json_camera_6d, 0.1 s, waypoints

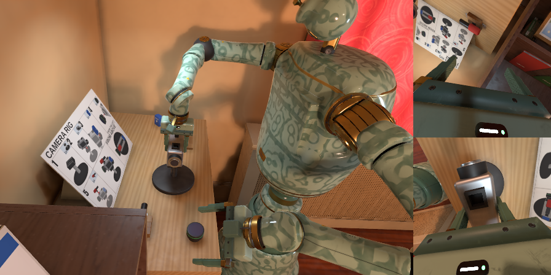R -113 38 932, -13 82 56, -99 -8 -11, 56. L -12 234 612, -88 20 44, -9 83 -55, 110. Base. Camera 734, 13 -81 -57
{"right": {"position": [-0.113, 0.038, 0.932], "rotation": [0.048, 0.566, -0.823, -0.991, -0.078, -0.112], "gripper": 0.056}, "left": {"position": [-0.012, 0.234, 0.612], "rotation": [0.470, 0.524, 0.710, -0.088, 0.828, -0.553], "gripper": 0.110}, "base": [0.000, 0.000, 0.000]}

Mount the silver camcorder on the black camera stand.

{"right": {"position": [-0.113, 0.034, 0.929], "rotation": [0.048, 0.564, -0.825, -0.991, -0.075, -0.109], "gripper": 0.046}, "left": {"position": [-0.013, 0.234, 0.612], "rotation": [0.464, 0.526, 0.713, -0.085, 0.827, -0.555], "gripper": 0.110}, "base": [0.000, 0.000, 0.000]}
